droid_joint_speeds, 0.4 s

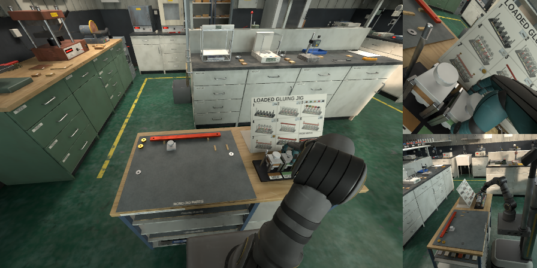R joints 40 22 -12 100 49 44 -81, 429 -303 84, 0 1 -100, 100 -1 0, 54, tips 12 5 104, 18 72 106, 4 72 106. Torso joints 372. Base. Camera 23 149 632, 74 -8 -67, -10 -99 0

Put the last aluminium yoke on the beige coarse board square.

[-0.03, -0.07, -0.04, -0.06, -0.10, 0.09, 0.13, 0.31, 0.000, 0.003, 0.000, 0.000, 0.000, 0.000, 0.000, 0.000, 0.000, 0.000, 0.000, 0.000, 0.000]
